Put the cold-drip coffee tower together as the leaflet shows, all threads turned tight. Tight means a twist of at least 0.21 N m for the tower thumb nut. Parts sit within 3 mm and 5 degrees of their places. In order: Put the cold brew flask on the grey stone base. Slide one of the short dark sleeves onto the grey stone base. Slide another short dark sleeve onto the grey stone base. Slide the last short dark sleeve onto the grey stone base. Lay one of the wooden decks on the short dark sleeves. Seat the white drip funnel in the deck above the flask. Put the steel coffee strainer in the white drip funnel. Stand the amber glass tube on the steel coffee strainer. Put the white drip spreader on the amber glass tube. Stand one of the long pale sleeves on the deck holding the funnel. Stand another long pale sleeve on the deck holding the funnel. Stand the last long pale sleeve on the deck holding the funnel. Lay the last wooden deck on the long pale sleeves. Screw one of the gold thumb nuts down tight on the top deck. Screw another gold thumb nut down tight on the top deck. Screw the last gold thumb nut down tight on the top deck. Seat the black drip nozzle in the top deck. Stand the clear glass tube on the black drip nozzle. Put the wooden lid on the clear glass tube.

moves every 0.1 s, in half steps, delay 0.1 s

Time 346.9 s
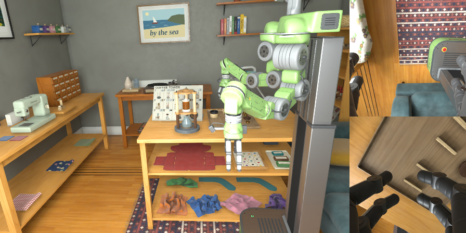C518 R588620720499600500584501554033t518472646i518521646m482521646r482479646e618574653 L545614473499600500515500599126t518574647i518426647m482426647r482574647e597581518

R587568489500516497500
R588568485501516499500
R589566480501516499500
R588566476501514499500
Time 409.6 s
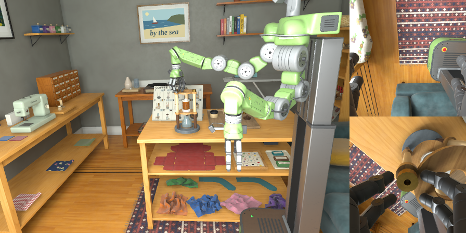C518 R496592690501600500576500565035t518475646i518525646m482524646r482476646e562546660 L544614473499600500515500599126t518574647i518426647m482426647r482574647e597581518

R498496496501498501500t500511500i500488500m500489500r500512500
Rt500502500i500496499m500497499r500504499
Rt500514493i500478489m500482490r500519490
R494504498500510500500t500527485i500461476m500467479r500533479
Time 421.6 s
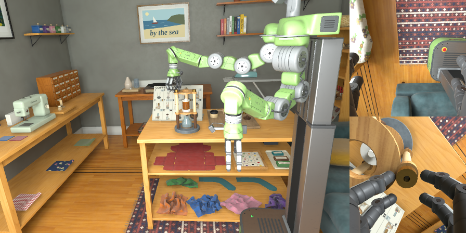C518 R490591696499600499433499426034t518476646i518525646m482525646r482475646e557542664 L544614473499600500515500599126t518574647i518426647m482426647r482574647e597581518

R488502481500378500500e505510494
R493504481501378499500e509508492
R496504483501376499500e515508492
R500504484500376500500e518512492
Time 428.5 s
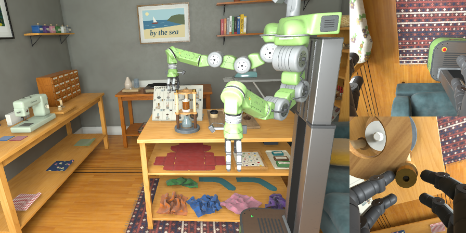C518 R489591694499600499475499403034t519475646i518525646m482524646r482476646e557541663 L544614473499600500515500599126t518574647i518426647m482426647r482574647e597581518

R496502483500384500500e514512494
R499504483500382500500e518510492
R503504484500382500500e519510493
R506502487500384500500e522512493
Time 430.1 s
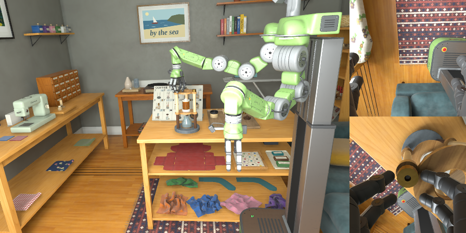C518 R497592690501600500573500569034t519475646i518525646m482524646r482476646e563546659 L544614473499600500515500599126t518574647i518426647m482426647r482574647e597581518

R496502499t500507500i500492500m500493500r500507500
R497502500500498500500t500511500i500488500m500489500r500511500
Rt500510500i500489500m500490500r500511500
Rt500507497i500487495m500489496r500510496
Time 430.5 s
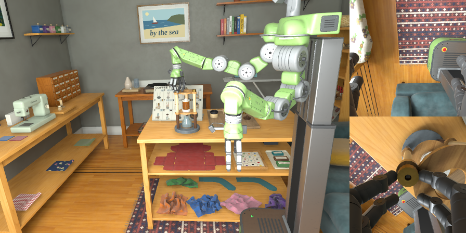C518 R497591690500600500572500569024t519480647i518521647m482519646r482481646e563546659 L544614473499600500515500599126t518574647i518426647m482426647r482574647e597581518

Rt500521489i500469483m500474485r500525485
R493504499500510500500t500532480i500455469m500463473r500536473
R487504497500546500500m500470477r500530478
R481502494500586500500t499535479i500453468m500469478r500531479
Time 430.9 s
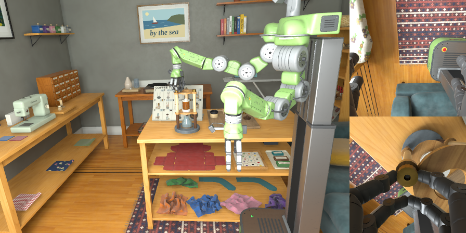C518 R497592690500600500574500568021t519482646i518518646m482505640r482495640e563547659 L544614473499600500515500599126t518574647i518426647m482426647r482574647e597581518

R478502494500610500500
R476502497501614499500t500535480
R476502500501614499500
R476502503501614501500
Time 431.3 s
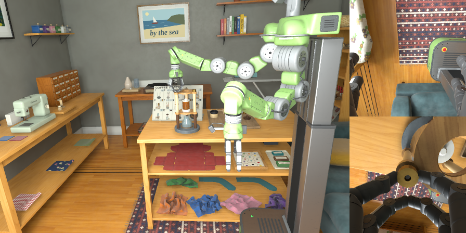C518 R494592688501600500600499505020t518483646i518518646m482505640r482495640e560549659 L544614473499600500515500599126t518574647i518426647m482426647r482574647e597581518

R478502507501614501500
R479502511500614500500
R480502514500616500500
R484502515500616500500
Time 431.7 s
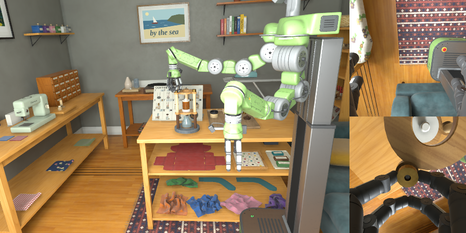C518 R491592690500600500573500432020t519482646i518518646m482505640r482495640e556551661 L544614473499600500515500599126t518574647i518426647m482426647r482574647e598581518

R487502518500616500500
R490502518500614500500
R493502517500614500500
R497502516500614500500
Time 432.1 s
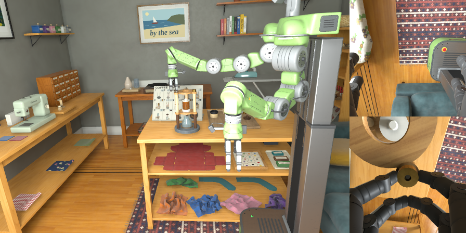C518 R489592693500600499500499400020t519483646i518518646m482505640r482495640e555550663 L544614473499600500515500599126t518574647i518426647m482426647r482574647e598581518

R501502514500614500500
R504504514500614500500
R506504511499614499500
R506502508499612499500
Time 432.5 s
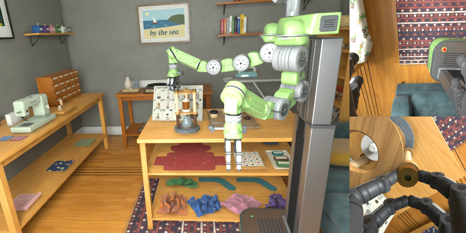C518 R491592697499600500427499431020t518483646i518518646m482505640r482495640e556553665 L544614473499600500515500599126t518574647i518426647m482426647r482574647e598581518

R504504504499596499500
R501504501500576500500
R500504500500566500500
R501502499499566499500
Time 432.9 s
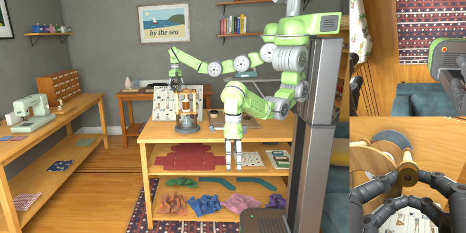C518 R494592698499600500400499492020t518483646i518518646m482505640r482495640e557556665 L545614473499600500515500599126t518574647i518426647m482426647r482574647e597581518

R500504497499566499500
R500504497499564499500
R501502496501564499500
R500502494501564499500
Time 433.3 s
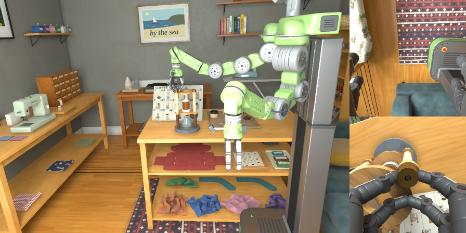C518 R496592697499600500407499538020t518483646i518519646m482505640r482495640e558558665 L544614473499600500515500599126t518574647i518426647m482426647r482574647e597581518

R498502493500566500500
R498504493499566499500i499452467r500531478
R498502493499566499500
R497502492500564500500
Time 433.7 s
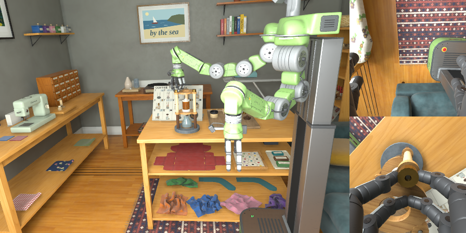C518 R497592696499600500434499575020t518483646i518519646m482505641r482495640e560558664 L545614473499600500515500599126t518574647i518426647m482426647r482574647e597581518

R495502490500566500500
R495502490500562500500
R494502495500542500500
hold
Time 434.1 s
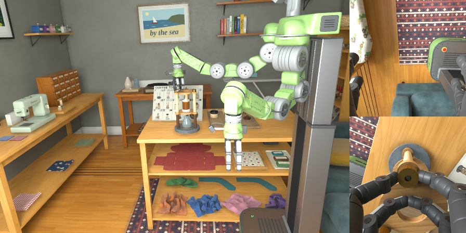C518 R498592694500600500472499596020t517483646i518519646m482505641r482495640e561558663 L544614473499600500515500599126t518574647i518426647m482426647r482574647e597581518

Rt502534480i499452467
Ri498452467
Ri498452467
Ri498452467
Ri498452467
Ri498452467
Ri498452467
Ri498452467
Ri497452467
Ri497452467
Rt501519492i498472487m500482490r500517490
Rt500501500i500499500m500499500r500501500
R494502500t500499500i500501500m500501500r500499500
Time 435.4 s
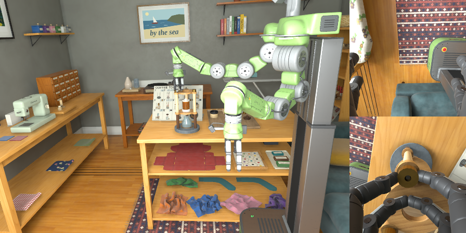C518 R498592694500600501479499598020t517483646i518519646m482505641r482495641e561558662 L544614473499600500515500599126t518574647i518426647m482426647r482574647e598581518

Rt500499500i500501500m500501500r500499500
Rt500499499i500501499m500501499r500499499
R492504501499500499500t500498500i500501500m500502500r500498500
R492494501t501494500i500505500m500511503r500489503
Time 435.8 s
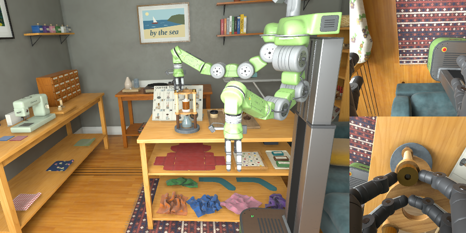C518 R499591694500600501480499598026t517480646i518522647m482507642r482493641e561558662 L544614473499600500515500599126t518574647i518426647m482426647r482574647e597581518

R492476501t501494500m500514504r500486504
R512466511500490500500t501496500i500503500m500514504r500486504
R544466531500470500500t501500501r500491503
R572478551500452500500m500505502r500495502
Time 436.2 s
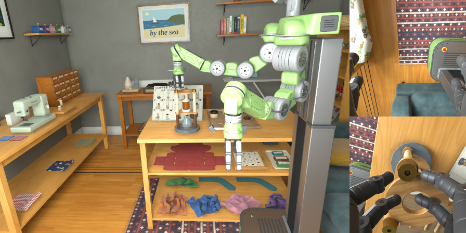C518 R499587695500600500477500597036t517474646i518526647m482519645r482481645e562553663 L544614473499600500515500599126t518574647i518426647m482426647r482574647e597581518

R587488561500440500500m500503501r500497501
R593498564500434497500
R594506562500428497500
R594514559500426497500m500501500r500499500
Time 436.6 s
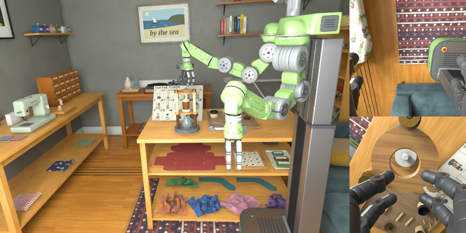C518 R517583706499600500442499581035t518475647i518526647m482524647r482476647e575549666 L545614473499600500515500599126t518574647i518426647m482426647r482574647e598581518

R594520559500422497500
R594526559500420497500
R593530558500418497500e565514515
R593536555500418497500e562524515
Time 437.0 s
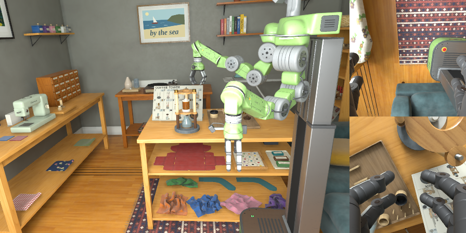C518 R537586718499600500408499540035t518475647i518526647m482525647r482475647e588549668 L544614473499600500515500599126t518574647i518426647m482426647r482574647e597581518

R591540554501418499500e557528514
R588544551501416499500e555526514 Le513492509
R585546549500418497500
R582548546500418497500
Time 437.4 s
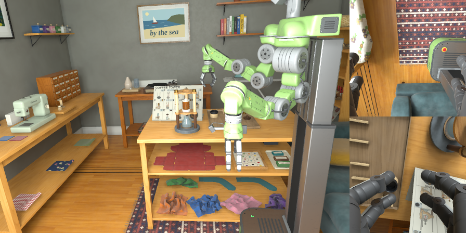C518 R556593729499600500402499482035t518475647i518526647m482525647r482475647e599555671 L545614473499600500515500599126t518574647i518426647m482426647r482574647e597581518

R581552545501418499500
R580556542501416499500
R580558542501418499500
R579560541501418499500
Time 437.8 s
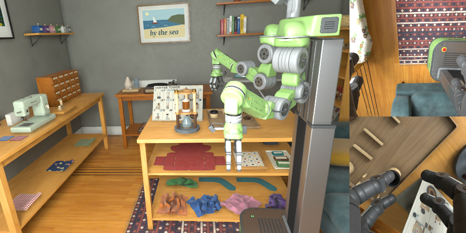C518 R574603739500600499428499431035t518475647i518526647m482525647r482475647e607558673 L545614473499600500515500599126t518574647i518426647m482426647r482574647e597581518

R579562541500418500500
R580564539500418500500
R580566539503418500500
R580568539503418500500
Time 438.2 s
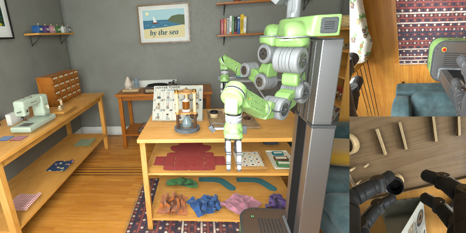C518 R591616748500600499478499402035t518475647i518526647m482525647r482475647e614561675 L545614473499600500515500599126t518574647i518426647m482426647r482574647e597581518

R582566540503418500500
R583566542503420500500
R583568542503422500500
R583568542503426500500
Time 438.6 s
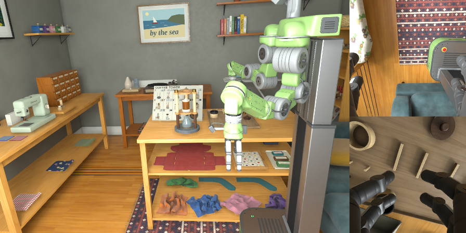C518 R608629756500600499535499406035t518475647i518526647m482525647r482475647e620564680 L545614473499600500515500599126t518574647i518426647m482426647r482574647e597581518

R583566542503428500500
R577566539503434500500
R570566535503442500500
R553562528504454498500
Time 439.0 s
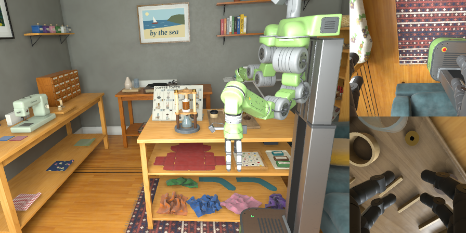C518 R625643765499600499577500436035t518475647i518526647m482525647r482475647e627566689 L545614473499600500515500599126t518574647i518426647m482426647r482574647e597581518

R535554518504464498500
R515538508501476499500
R504518501
hold
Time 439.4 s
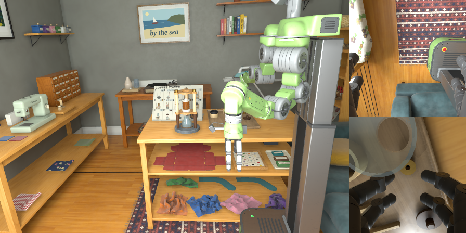C518 R634654769500600499591500459035t518475647i518526647m482525647r482475647e630568695 L545614473499600500515500599126t518574647i518426647m482426647r482574647e597581518

R497500497
hold
R497510497503500500500
R498530496503498500500
